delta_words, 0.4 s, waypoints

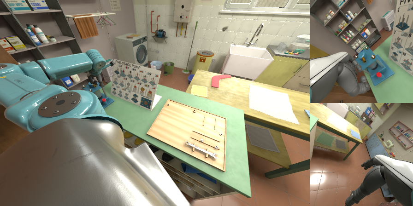R 536 317 -240, 0 100 0, 92 0 39, 96, tips 15 -12 123, 21 106 124, 4 106 125. L -358 389 545, 0 100 0, 88 0 -47, 10, tips 18 -29 106, 18 -65 108, 7 -43 74. Base. Head 53 45. Camera 1459, 0 70 71, 100 0 0

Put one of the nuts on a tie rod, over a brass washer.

R right 0 L right 146 down 18 near 30 cw 19 open 1t500500500i500500500m500500500 B500500500
